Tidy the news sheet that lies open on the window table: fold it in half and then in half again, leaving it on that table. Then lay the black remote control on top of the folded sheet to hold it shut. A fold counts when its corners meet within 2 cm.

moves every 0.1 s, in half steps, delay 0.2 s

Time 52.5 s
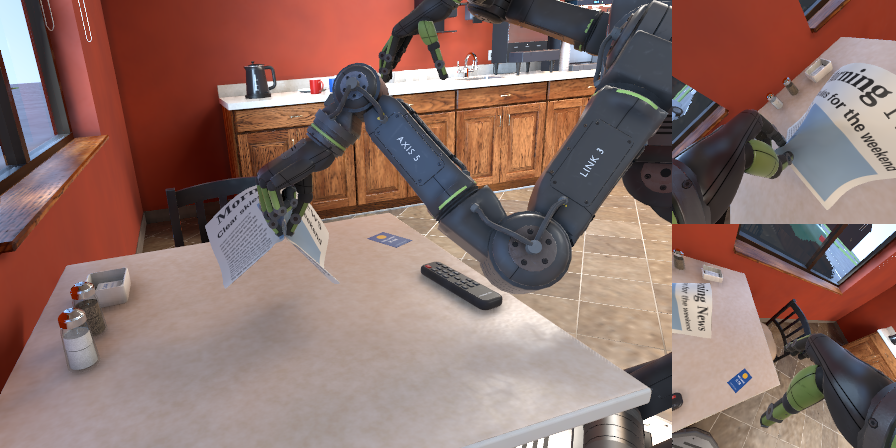C519 R535509493500600500411500545096t515488623i521606624m504606625r487607622l472604602e589473551 L477555418490599502599510512000t516459623i516445624m507455563r490457556l478459551e553557382

L498474516504536511500
L498474516504536511500
L499476516502534512500
L498476516502534512500
L498476516504534511500
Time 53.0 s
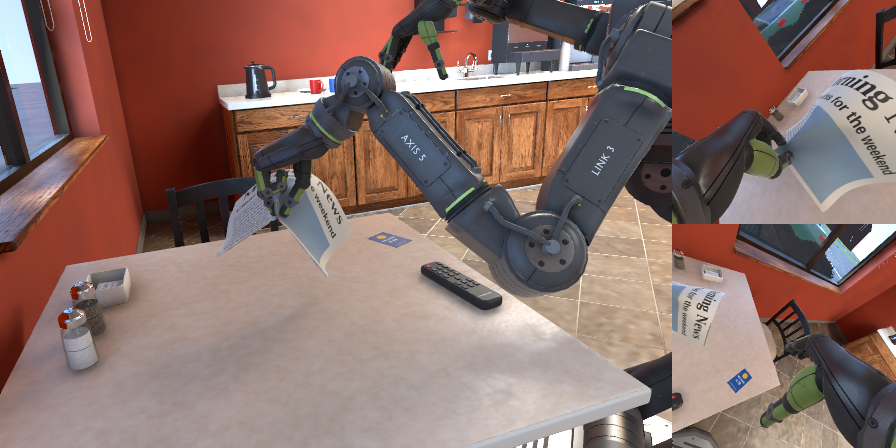C519 R535509493500600500411500545096t515488623i521606624m504606625r487607622l472604602e589473551 L475550423482598509597519483000t516459623i516445624m507455563r490457556l478459551e554556379

L498474516504534511500
L498474516502536510500
L498474516502536510500
L498474516504534513500
L498476516504534513500
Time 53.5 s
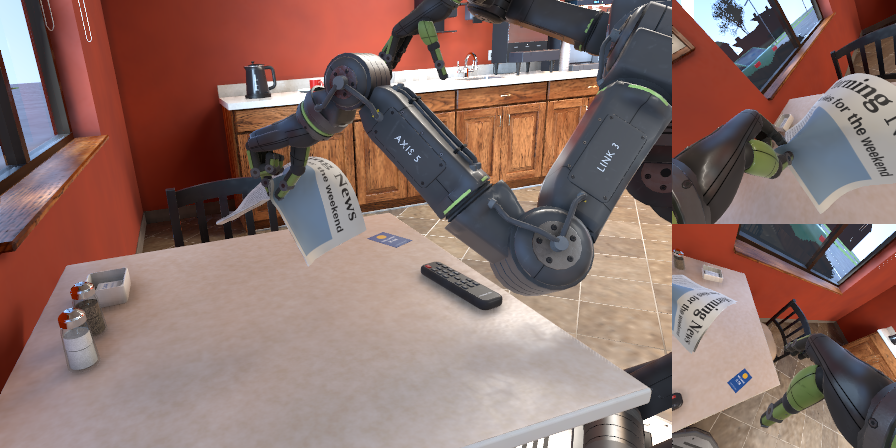C519 R535509493500600500411500545096t515488623i521606624m504606625r487607622l472604602e589473551 L474544427477596518584529454000t516459623i516445624m507455563r490457556l478459551e554553376

L498478514502532510500
L500484510501520506500
L501492504502508502500
hold
hold
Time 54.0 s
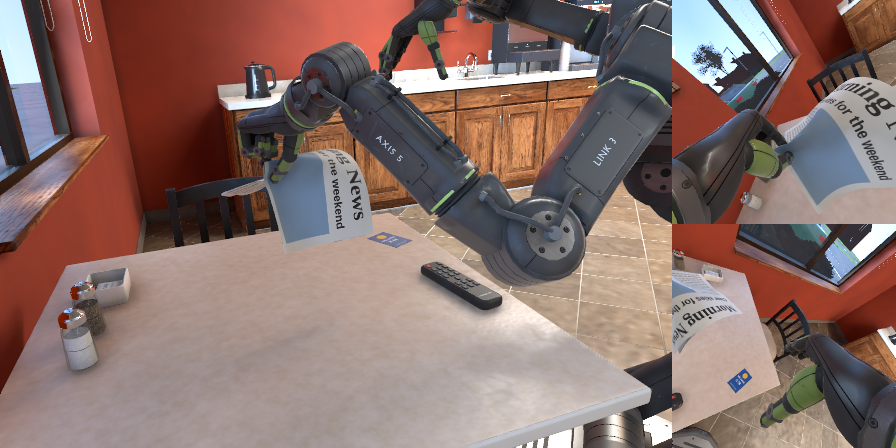C519 R535509493500600500411500545096t515488623i521606624m504606625r487607622l472604602e589473551 L473539431474593527565537433000t516459623i516445624m507455563r490457556l478459551e551550376

hold
hold
L504498503
L504500503
hold
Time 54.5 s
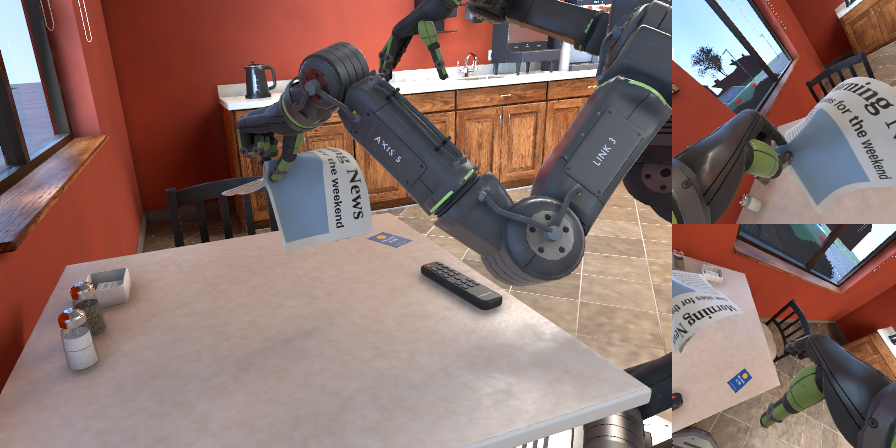C519 R535509493500600500411500545096t515488623i521606624m504606625r487607622l472604602e589473551 L473539431475593528564538433000t516459623i516445624m507455563r490457556l478459551e551550376

hold
hold
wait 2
L500506510509506507500
L497516518520512513500
L497522522526516516500
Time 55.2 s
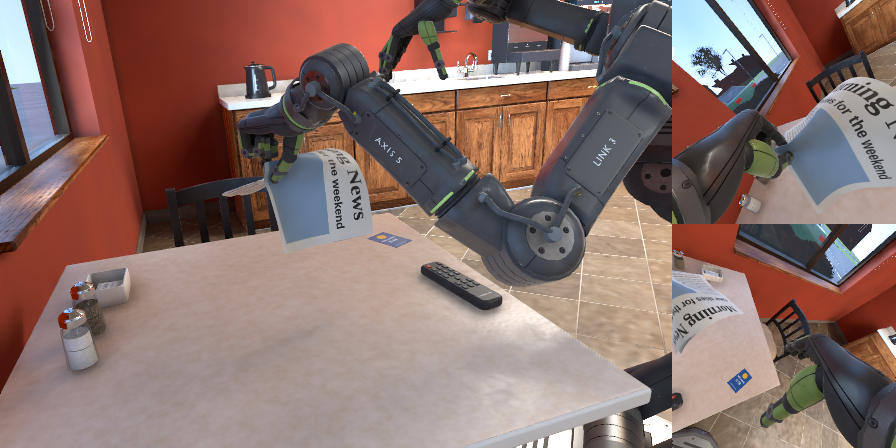C519 R535509493500600500411500545096t515488623i521606624m504606625r487607622l472604602e589473551 L473539431474592529564539433000t516459623i516445624m507455563r490457556l478459551e551551376

L495520521528516516500
L497520522528514516500
L497522522526514516500
L496522524526514516500
L494522523526514516500
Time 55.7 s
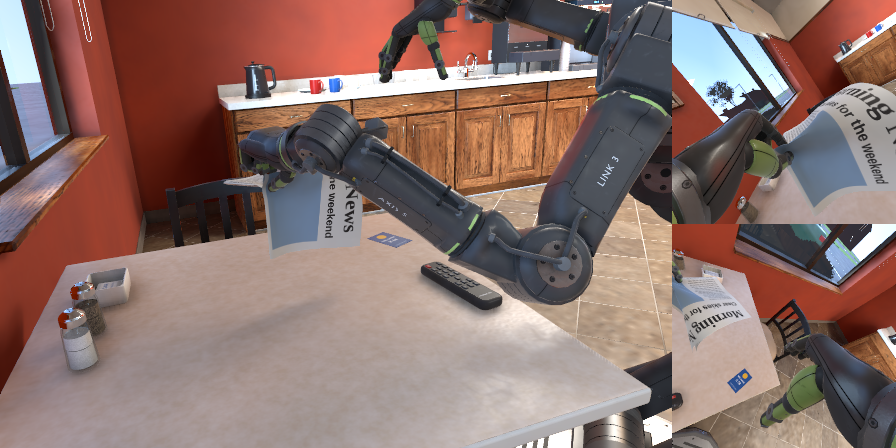C519 R535509493500600500411500545096t515488623i521606624m504606625r487607622l472604602e589473551 L471545439467576556545565439000t516459623i516445624m507455563r490457556l478459551e558562384

L494522523526514516500
L494520523525516518500
L494522523525516518500
L494522523526514516500
L497524522526514516500
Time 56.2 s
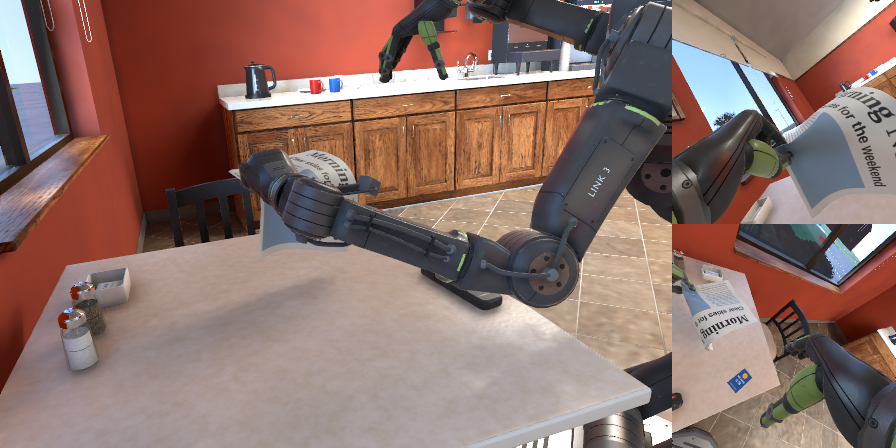C519 R535509493500600500411500545096t515488623i521606624m504606625r487607622l472604602e589473551 L468550445466557575528582450000t516459623i516445624m507455563r490457556l478459551e559566393

L498524516526514516500
L501530506519510511500
L505536495511504506500
L510540487510500504500
L511540481508500503500
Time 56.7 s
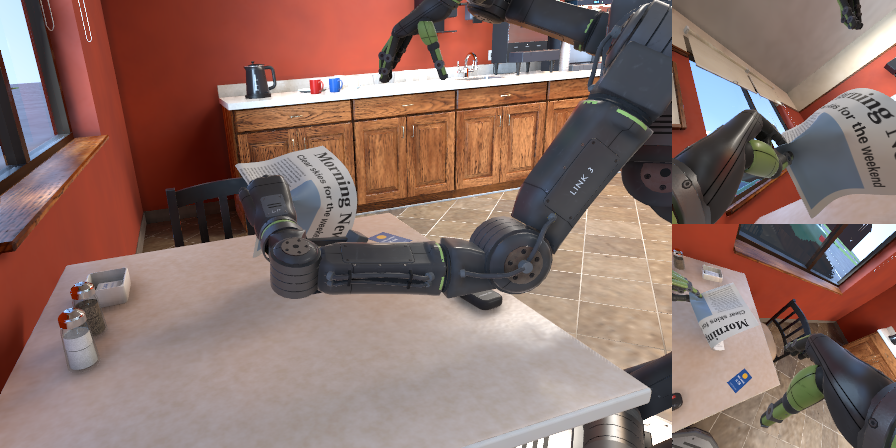C519 R535509493500600500411500545096t515488623i521606624m504606625r487607622l472604602e589473551 L467558448469535589512594468000t516459623i516445624m507455563r490457556l478459551e555566404

L512534478502500502500
L512524474496500499500
L515520472492500497500
L513518470492500497500
L513518470494500499500
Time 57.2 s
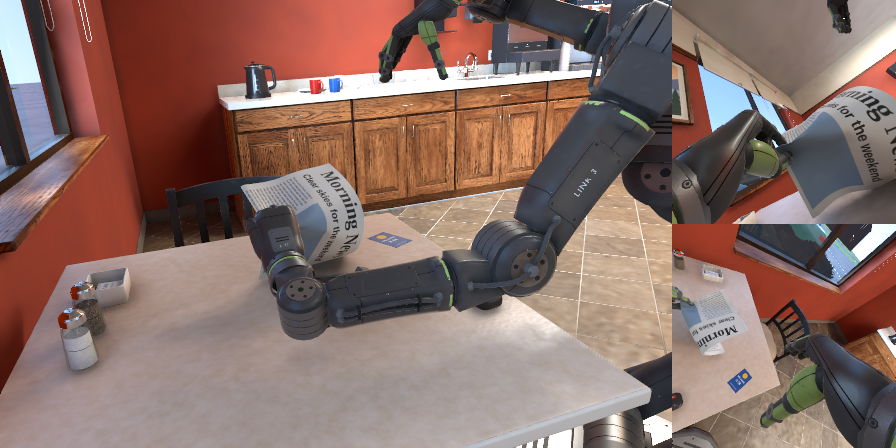C519 R535509493500600500411500545096t515488623i521606624m504606625r487607622l472604602e589473551 L470567442469534589512594469000t516459623i516445624m507455563r490457556l478459551e557567402

L513520472494500499500
L512522474492500497500
L512522478490500496500
L511522480488500496500
L509524481488500496500
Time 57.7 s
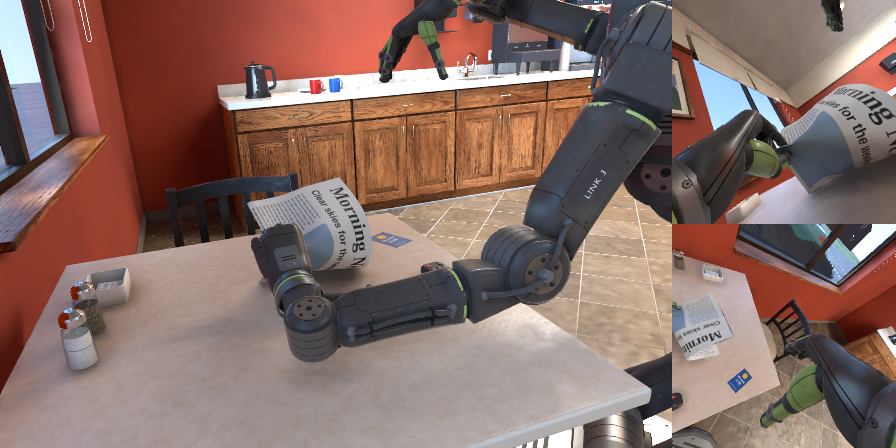C519 R535509493500600500411500545096t515488623i521606624m504606625r487607622l472604602e589473551 L473574434470540586514592462000t516459623i516445624m507455563r490457556l478459551e559567397

L509524481490500496500
L509526483488500496500
L508528485485500496500
L508528487479502493500
L508528489475502492500
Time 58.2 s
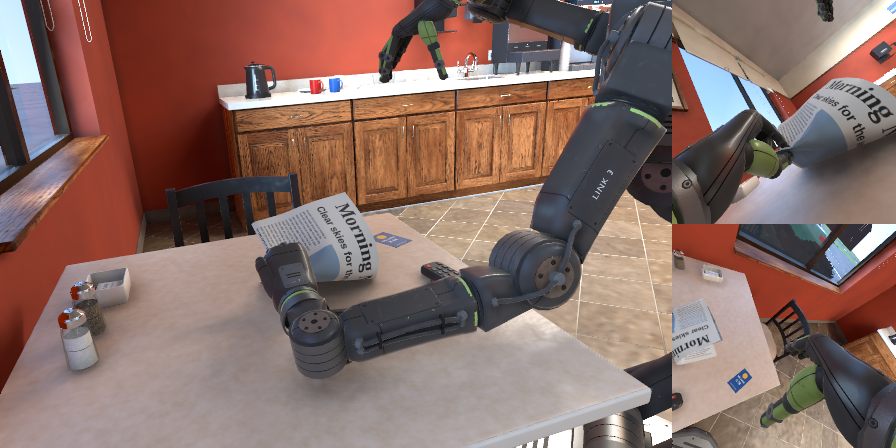C519 R535509493500600500411500545096t515488623i521606624m504606625r487607622l472604602e589473551 L474582429471551581518586452000t516459623i516445624m507455563r490457556l478459551e560567393

L505528491477500492500
L505516495485500496500
hold
hold
hold
